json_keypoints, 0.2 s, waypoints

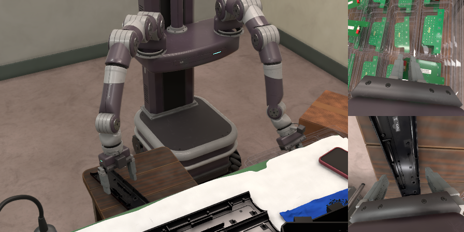R 488 -527 465, 17 3 -98, -18 98 0, 94. L 615 168 363, 59 19 -78, -3 -97 -25, 18. Camera 1667 -944 1547, -74 39 -55, 48 88 -2
{"right": {"points": [467.6, -530.1, 583.1, 499.0, -582.7, 465.3, 477.9, -470.7, 464.7]}, "left": {"points": [544.1, 145.5, 457.0, 614.4, 149.8, 358.0, 615.5, 186.6, 367.6]}}

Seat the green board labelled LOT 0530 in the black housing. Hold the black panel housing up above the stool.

{"right": {"points": [467.6, -529.6, 581.2, 499.3, -582.2, 463.4, 478.1, -470.2, 462.9]}, "left": {"points": [544.1, 145.6, 457.0, 614.4, 149.9, 358.0, 615.5, 186.7, 367.7]}}
